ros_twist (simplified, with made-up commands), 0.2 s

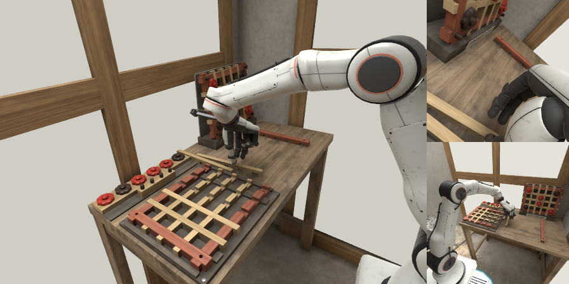R 636 -250 56, -1 0 -100, -2 -100 0, 26, tips 21 43 176, 33 90 178, 9 90 178, -14 57 94, -30 55 85. Base. Camera 250 480 524, 50 -75 -44, -84 -53 -6

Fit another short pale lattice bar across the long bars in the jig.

twist: {linear: {x: 0.050, y: 0.001, z: 0.001}, angular: {x: -0.01, y: -0.01, z: 0.22}}
gripper: {position: 0.027}
thumb: {thumb_x: 0.000, thumb_y: 0.000, thumb_z: 0.000}
index: {index_x: 0.000, index_y: 0.000, index_z: 0.000}
middle: {middle_x: 0.000, middle_y: 0.000, middle_z: 0.000}
ring: {ring_x: 0.000, ring_y: 0.000, ring_z: 0.000}
little: {little_x: 0.000, little_y: 0.000, little_z: 0.000}
cmd_vel: {linear: {x: 0.000, y: 0.000}, angular: {z: 0.00}}
